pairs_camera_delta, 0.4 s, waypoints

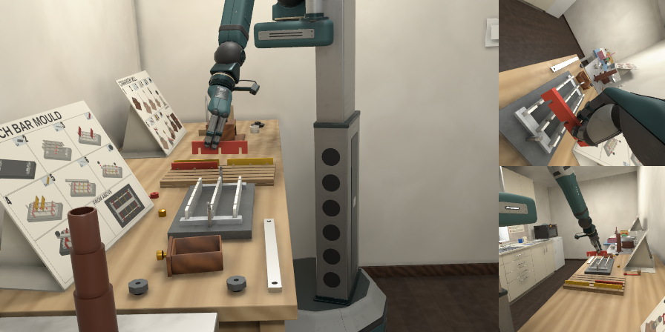R -90 -57 1256, -27 94 22, 0 23 -97, 3, tips 15 38 124, 22 55 126, 5 55 125. Base. Camera 412, -5 -96 -26

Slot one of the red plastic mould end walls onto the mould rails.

position x=-4 y=+4 z=-17 rotation rx=-0.4 ry=-0.4 rz=+0.2 grip=-2 thumb thumb_x=+2 thumb_y=+14 thumb_z=-5 index index_x=-1 index_y=-11 index_z=-5 middle middle_x=+0 middle_y=-6 middle_z=-3 | base forward=+0 left=+0 turn_left=+0.0
